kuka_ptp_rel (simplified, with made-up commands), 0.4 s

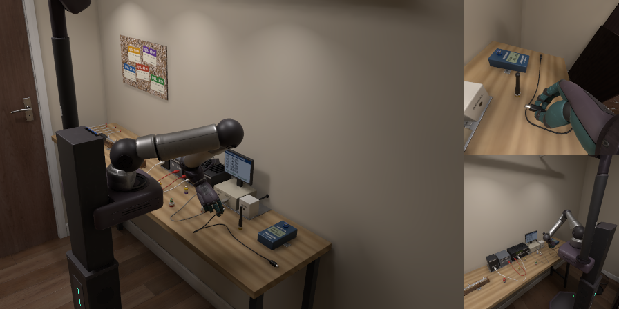R joints 37 77 53 121 71 -91 19, 425 -55 79, 35 -6 -93, -26 -96 -3, 7, tips 14 36 125, 24 58 126, 6 60 125, -10 43 56, -22 41 51. Torso joints 843. Base. Camera -537 -1163 969, 62 67 -40, 74 -67 4

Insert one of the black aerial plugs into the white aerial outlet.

PTP_REL {A1 -0.78, A2 -0.06, A3 -0.21, A4 0.15, A5 -0.75, A6 0.07, A7 -0.05}
GRIP(0.0)
